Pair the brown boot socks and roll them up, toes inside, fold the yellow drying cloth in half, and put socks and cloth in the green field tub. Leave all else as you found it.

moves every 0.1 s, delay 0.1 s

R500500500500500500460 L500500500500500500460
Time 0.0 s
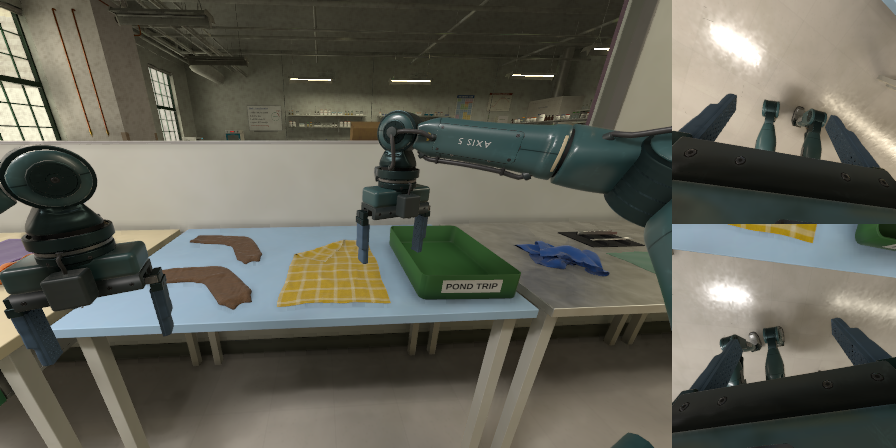C519 R523552356500600501592500539110e584509312 L426564312500600500592500540110e385521250 E477520

R496501499500502500460 L496500502500500500460
R488503496500504500460 L490501504501500500460
R475506492500509500460 L480502508501500500460
R462509489500514500460 L469503513502500500460
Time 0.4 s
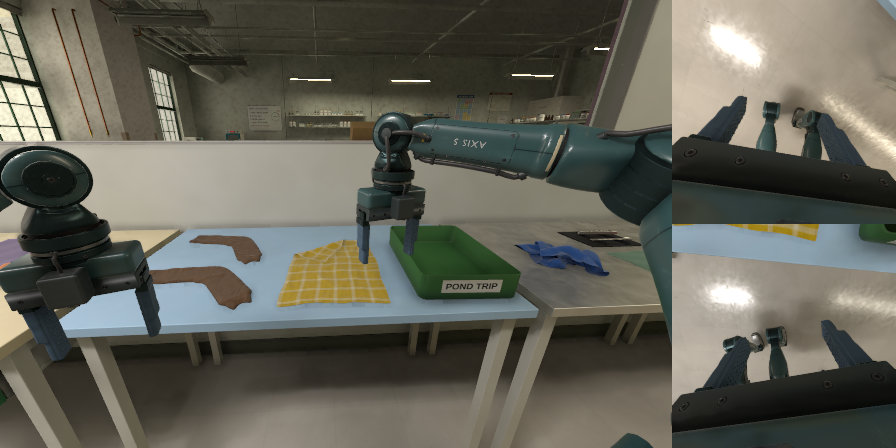C519 R520552354500600501593500536083e583509312 L423564313500600501592499540083e384521249 E477520

R452511486500518501462e469489507 L460504517502500501462
R447513484500519501500e463488507 L456504519503500501500
R446513483500520501500e459489506 L455504520
R445514484500521501500e457492506 L454504520503500500500
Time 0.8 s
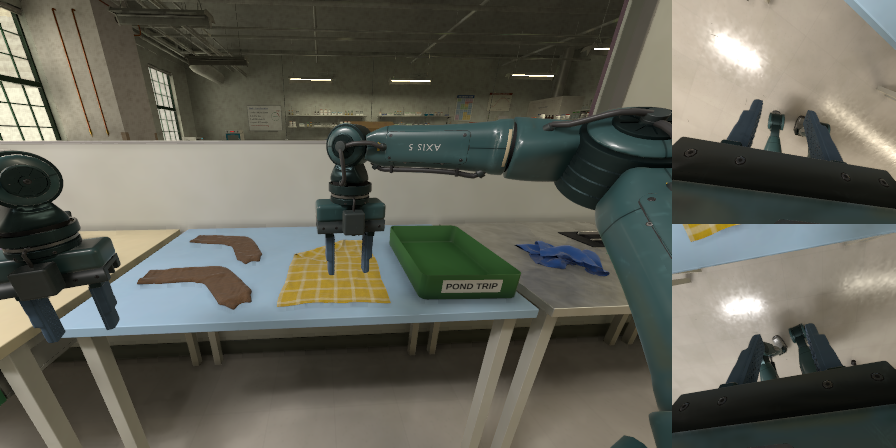C519 R500557348500600501599500511047e571505315 L406566321500600504592499540047e382524248 E477520

R445514484500521501500e454494504 L455504520503500501500
R445513484500521501500e452495502 L454504520503500501500
R445513484500521501500e451497500 L455504520503500501500
R445513484500520501500e450500497 L455503520503500501500
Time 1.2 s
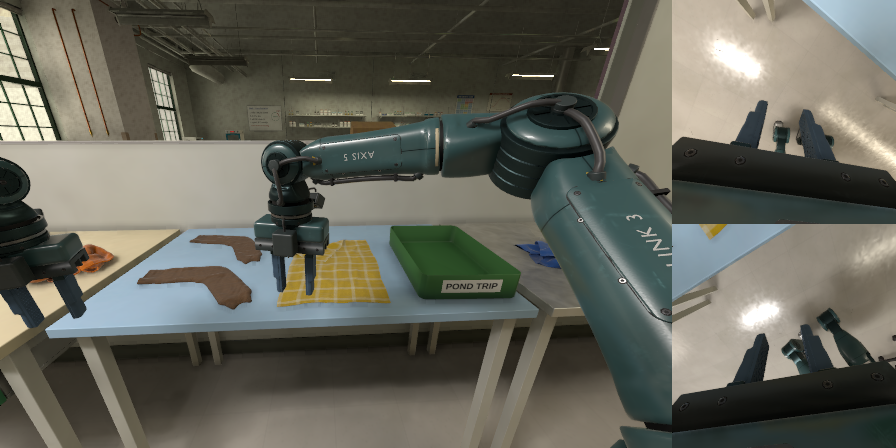C519 R473564340499600501597501477040e546502316 L384568330499600508592498540041e383527251 E477520

R447513485500519501500e451503495 L457503520503500501500
R450512486501519501500 L458503519503500501500
R459510489501516501500 L467502515503500501500
R471507492500511501500 L478502511
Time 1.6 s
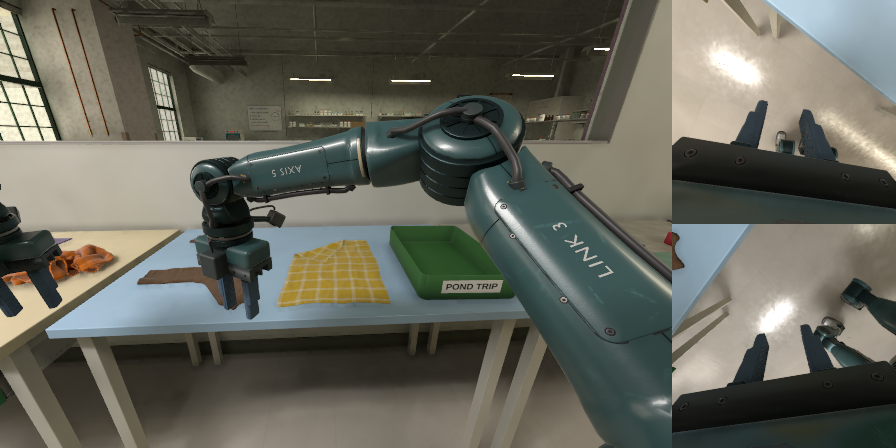C519 R453569333498600502588502452040e526504313 L367569337499599511592497539041e389529259 E477520

R485503496500506501500 L488500507
R495501498 L496500503501500501500
hold
hold
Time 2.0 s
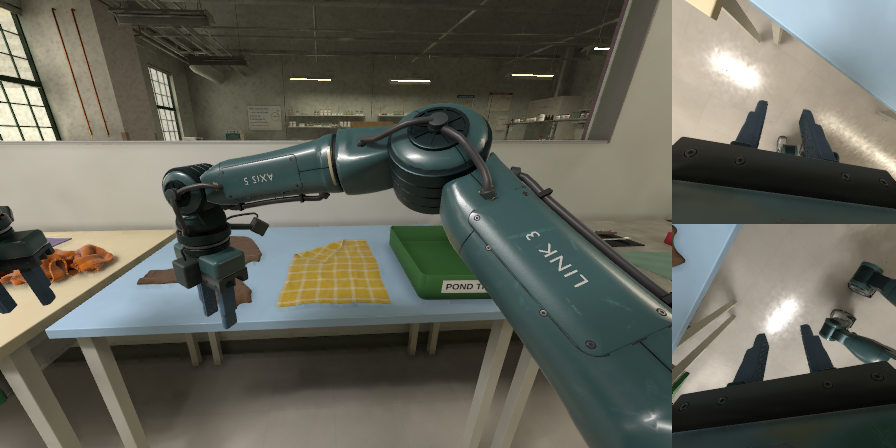C519 R449570332498600501585503447040e523505313 L364570338498599513592497539041e392530262 E477520

hold
hold
hold
B504502498
B510506494
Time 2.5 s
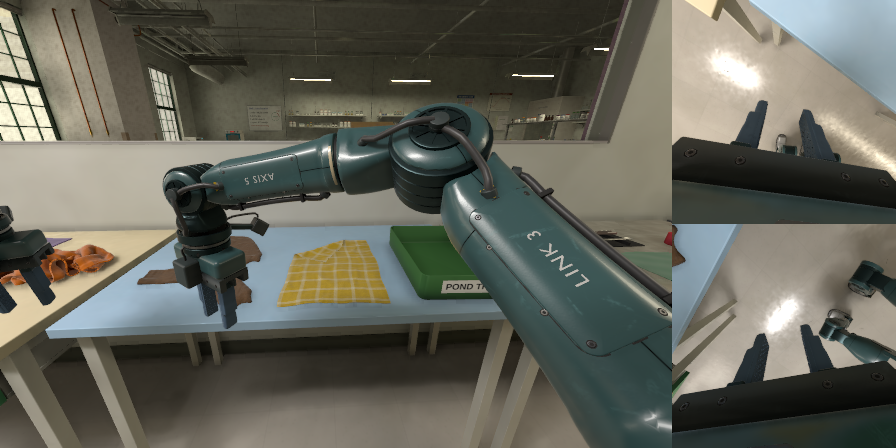C519 R449570332498600502585503448040e523505313 L364569338498599513592497539041e391530262 E477519

B518511489
B525515484
B532519480
B537523476
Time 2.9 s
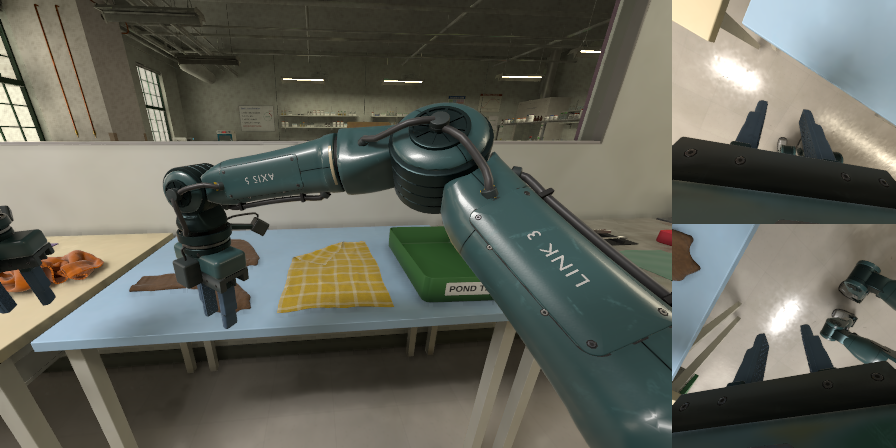C519 R449570332498600502585503448040e523505313 L364569338498599513592497539041e391530262 E477519

B543526473
B548528470
B553531468
B556533465
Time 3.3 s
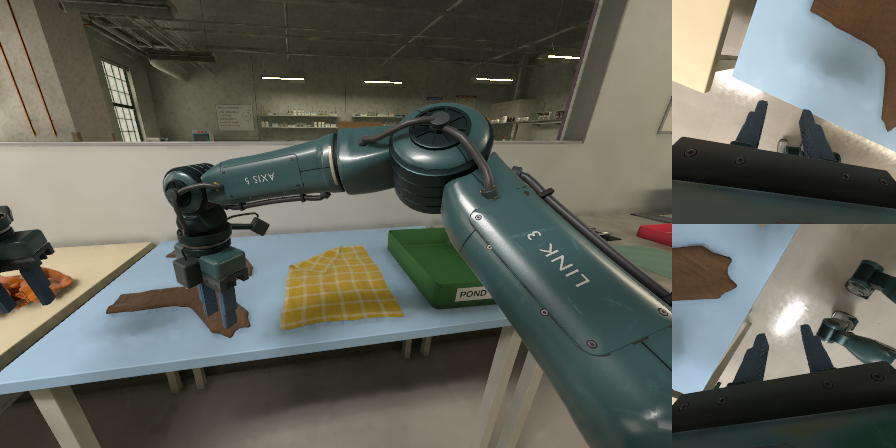C519 R449570332498600502585503448040e523505313 L364569338498599513592497539041e391530262 E477519

B559534463
B562535461
B564536461
B564537461
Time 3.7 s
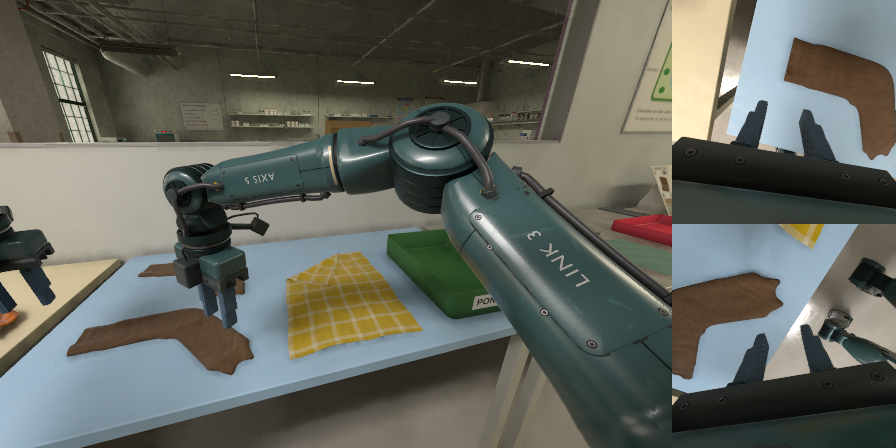C519 R449570332498600502585503448040e523505313 L364569338498599513592497539041e392530262 E477519

B563537461
B562536461
B560535462
B558533464
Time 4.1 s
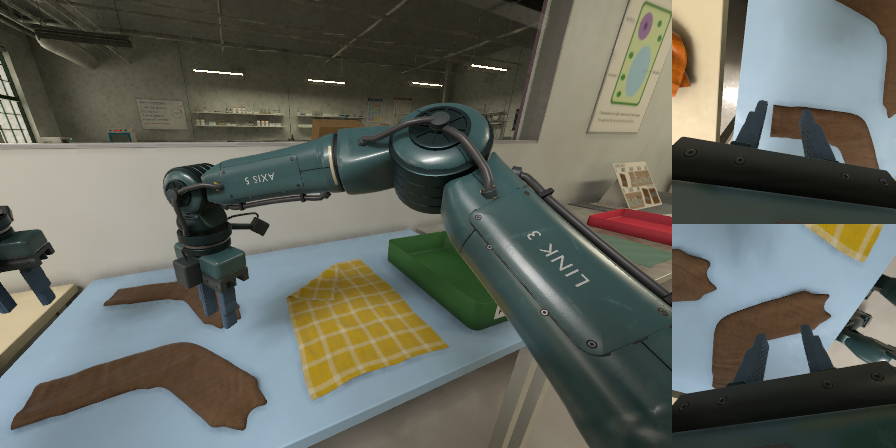C519 R449570332498600502585503448040e525505311 L364570338498599513592497539041e394530258 E477519

L500500500 B554531466
B550529469
B545527472
B539524476
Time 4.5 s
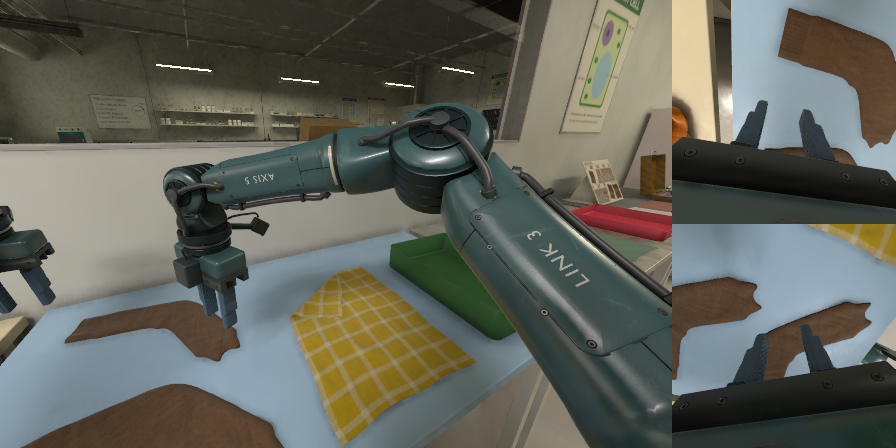C519 R449570332498600501585503448040e523505313 L364570338498599513592497539041e392530262 E477520

B533520479
B527516483
B520512487
B513508492
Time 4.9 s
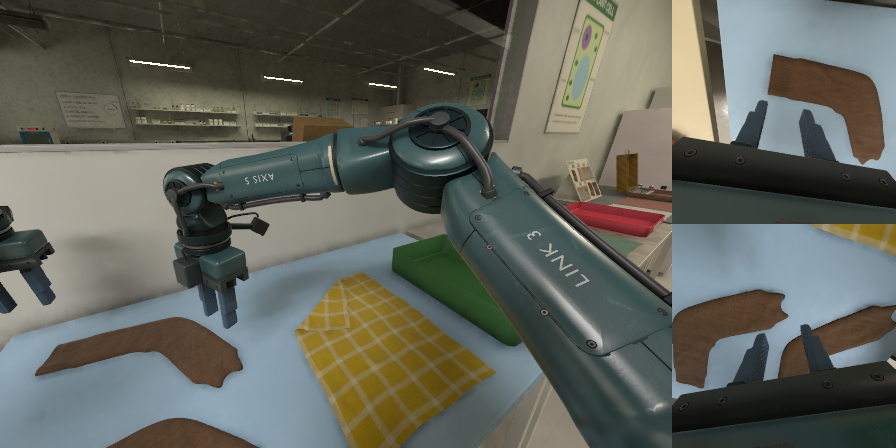C519 R449570332498600501585503448040e523505313 L364570338498599513592497539041e392530262 E477520

hold
hold
hold
hold
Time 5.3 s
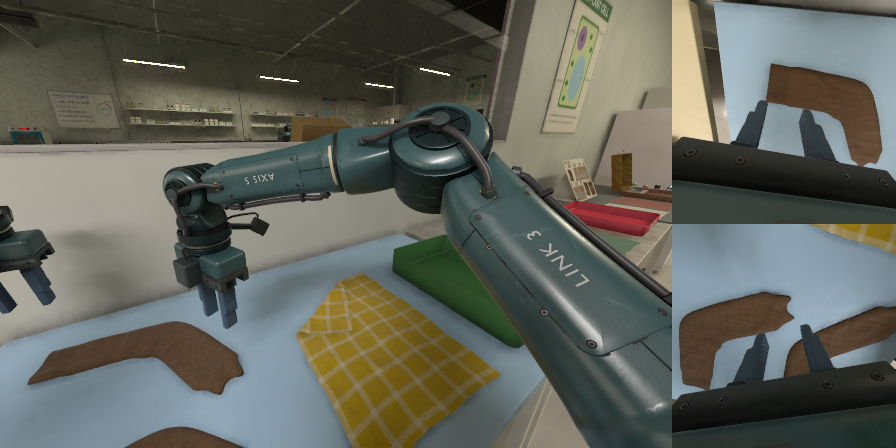C519 R449570332498600502585503448040e523505313 L364569338498599513592497539041e392530262 E477519

hold
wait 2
E505506
E525527
E554557
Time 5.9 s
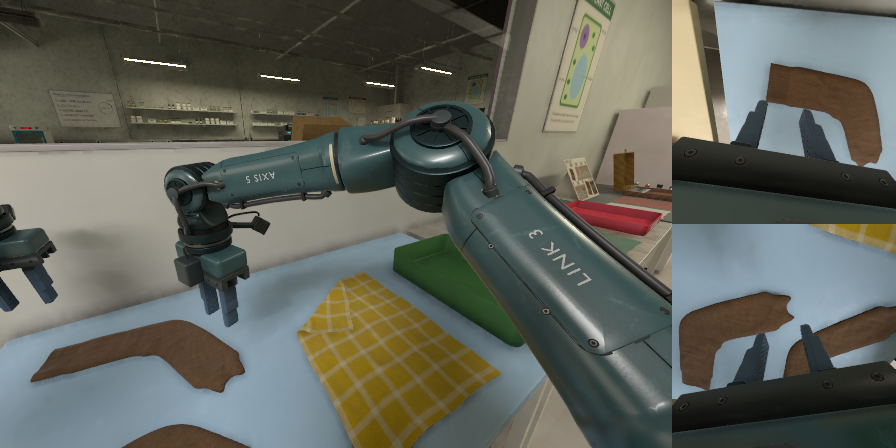C521 R452569333498600502584503445040e525504312 L367569342498599513593497537041e393529265 E479521

E580585
E590596
E578584
E551554
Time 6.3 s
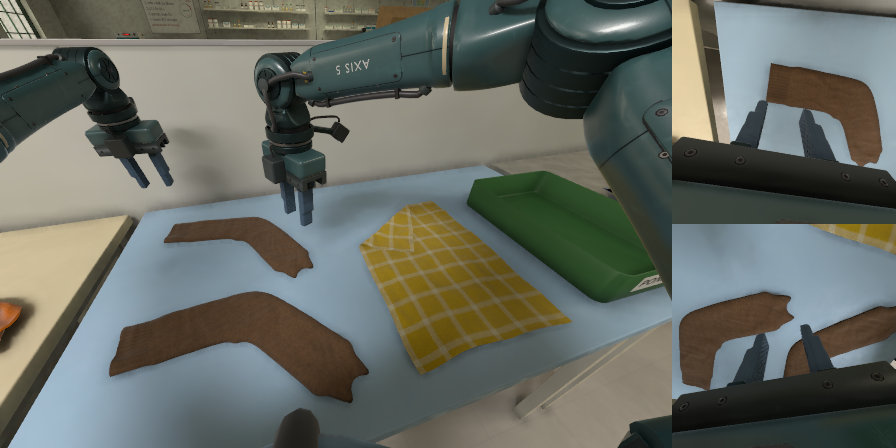C541 R490561346498600502561503421040e552496301 L413561382502599513600497504041e411521301 E498542

hold
hold
hold
hold
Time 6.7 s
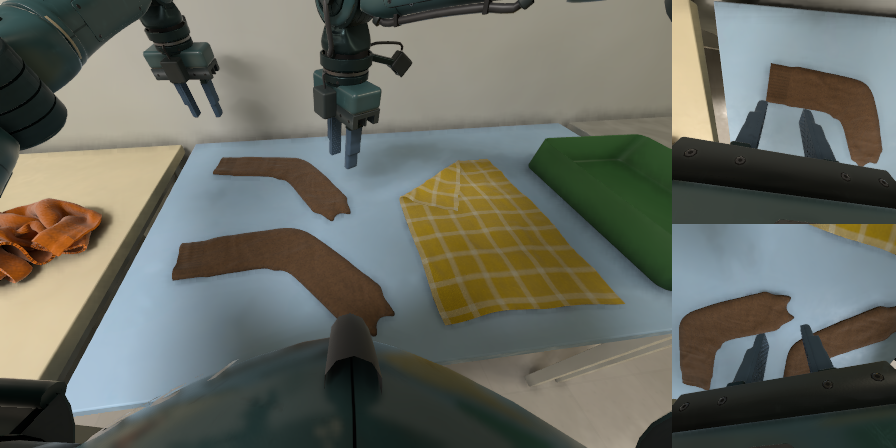C547 R501559347499600502553503415040e558494297 L427559390504599513600497495041e418519310 E503547

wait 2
R499506501500499500500 L499506500
R498514502500498500500 L497515500
R496527504500496500500 L494527500500499500500
R494537505500495500500 L492536500500498500500
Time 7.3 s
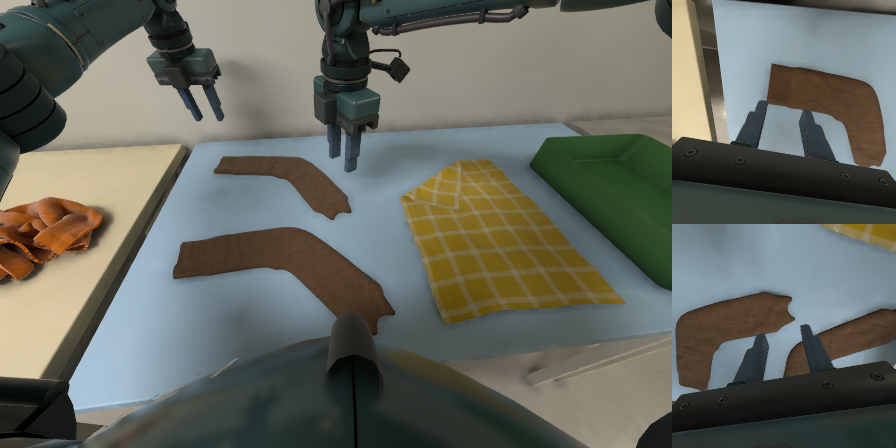C547 R500565348498600502556503417040e558497299 L426565390503599513600497495041e415522309 E503547

R494541504500495500500 L492541500500498500500
R495539504500496500500 L494540500
R497534502 L496534500500499500500
R499528501e495510505 L499528500
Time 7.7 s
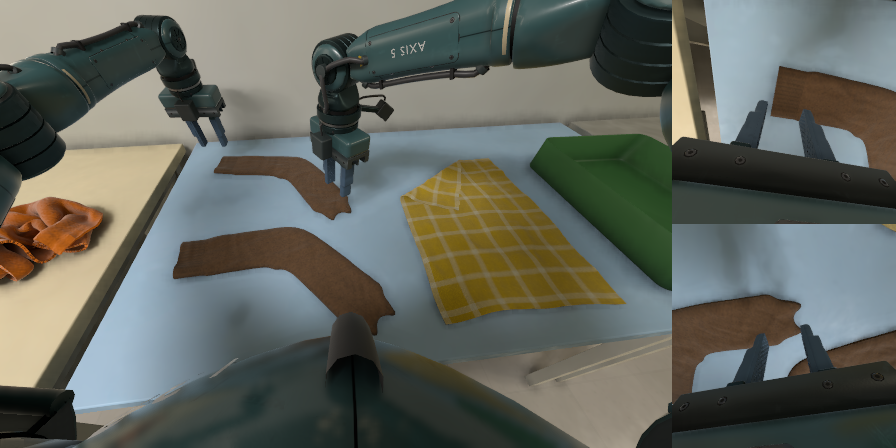C547 R498580350498600502560503420040e556504303 L424579390503599513600497497041e411528309 E503547

R500520500 L499519500
R500512500 L500512500
R500506500 L500506500
R500501500
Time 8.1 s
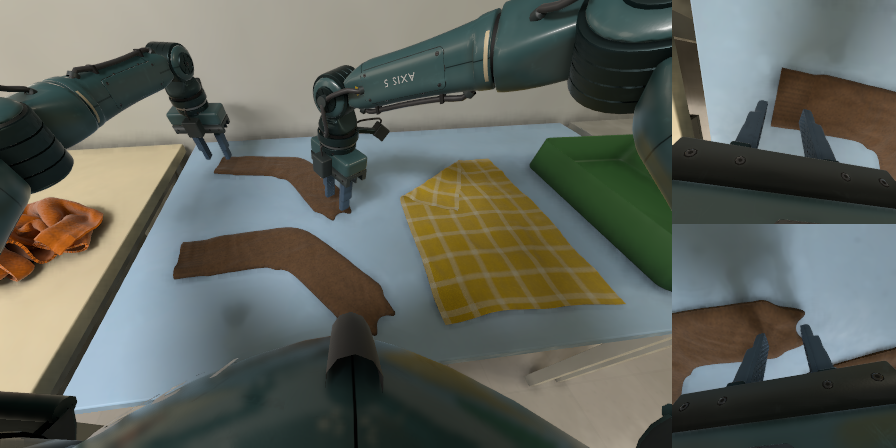C547 R498588350498600502560503420040e555508304 L423587390503599513600497498041e410533309 E503547

hold
hold
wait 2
R499501499500502500500 L500501500
R496504498500506500500 L501503500
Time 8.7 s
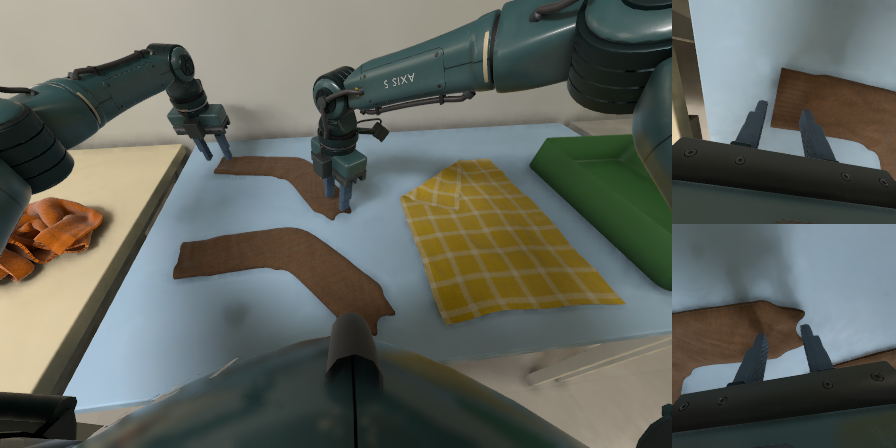C547 R497588350498600502559503419040e554507304 L423587390503599513600497498041e410533309 E503547

R495505498500507500500 L501505500
R497505499 L501504500
R499504500 L501503500
R500504500 L500503501
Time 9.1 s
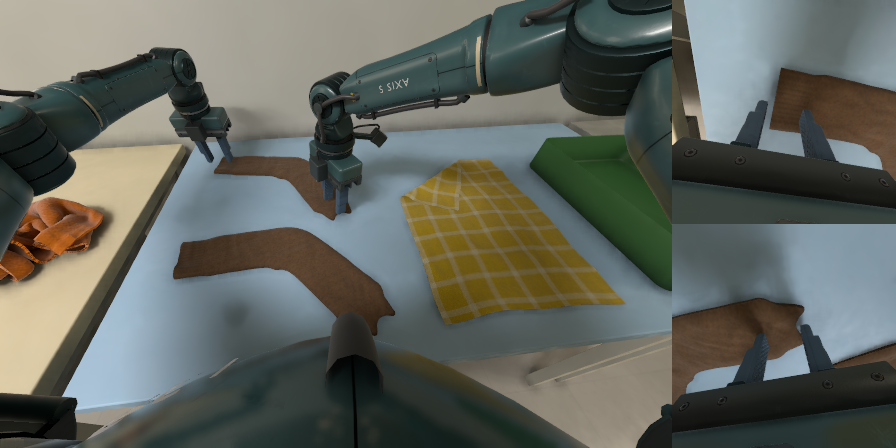C547 R496589349498600502554503416040e553508305 L424589390503599513600497498041e410534309 E503547

R500503500 L500504501
R500503500 L500504500
R500504500 L500503500
R500504500 L500503500
